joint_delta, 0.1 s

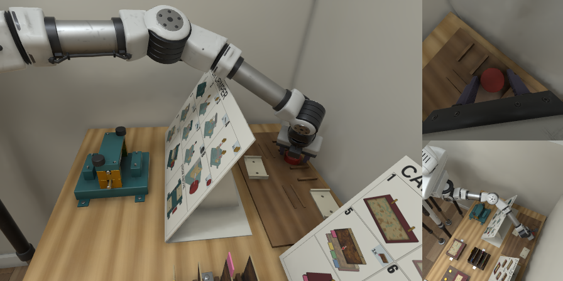R joints -9 95 127 54 98 62 -94, 971 -72 29, 40 35 -85, 64 -77 -1, 62. Torso joints 676. Base. Camera 459 -506 480, 37 74 -57, 91 -40 7

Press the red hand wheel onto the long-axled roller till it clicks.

R500500500500500500500476 B500500500
